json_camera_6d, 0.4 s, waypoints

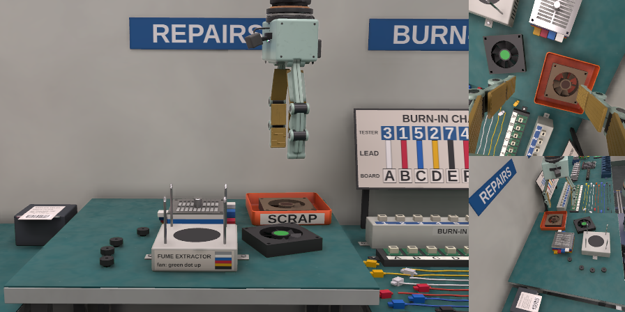R 104 -24 1157, -1 98 18, -19 -17 97, 120. Base. Camera 334, 0 -99 -17
{"arm": {"position": [0.104, -0.024, 1.157], "rotation": [-0.982, 0.026, -0.186, -0.188, -0.174, 0.967], "gripper": 0.120}, "base": [0.000, 0.000, 0.000]}

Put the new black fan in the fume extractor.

{"arm": {"position": [0.086, 0.007, 1.044], "rotation": [-0.957, 0.043, -0.288, -0.291, -0.162, 0.943], "gripper": 0.120}, "base": [0.000, 0.000, 0.000]}
